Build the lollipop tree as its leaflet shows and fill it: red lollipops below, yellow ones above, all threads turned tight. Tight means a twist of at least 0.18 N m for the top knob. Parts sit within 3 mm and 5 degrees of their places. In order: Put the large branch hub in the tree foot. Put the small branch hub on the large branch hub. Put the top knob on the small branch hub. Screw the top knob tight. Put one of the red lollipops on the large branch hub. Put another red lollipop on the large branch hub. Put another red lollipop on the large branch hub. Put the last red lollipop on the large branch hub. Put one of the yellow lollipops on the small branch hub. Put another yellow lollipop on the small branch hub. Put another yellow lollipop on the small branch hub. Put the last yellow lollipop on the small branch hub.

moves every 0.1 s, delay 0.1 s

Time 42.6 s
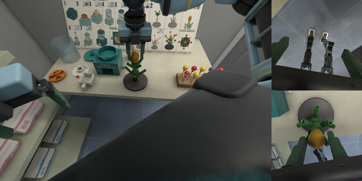C555 R496575348501600499597500523044e572515335 L440562274500600500584500554110e382503223

R500500500500447501500e501504501
R500500500500447501500
R500500500500447501500
R500500500500448501500e501504501
R500501500500448501500
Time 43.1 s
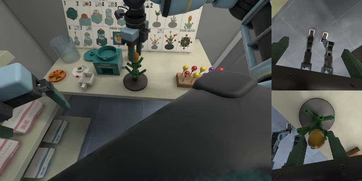C555 R496575348501600500535500594044e572518336 L440562273500600500584500554110e382503223

R500500500500447501500
R500500500500447500500e499503501
R500500500500448500500
R500500500500448501500
R500501500499447501500e501505501
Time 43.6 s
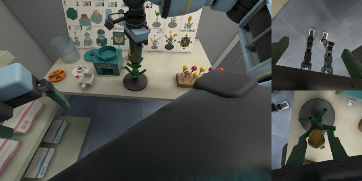C555 R496575348501600500442501581044e572521337 L440562274500600500584500554110e382503223

R500500500499447501500
R500500500500448501500
R500500500500448501500e501505501
R500500500500451501500
R500500500500469501500
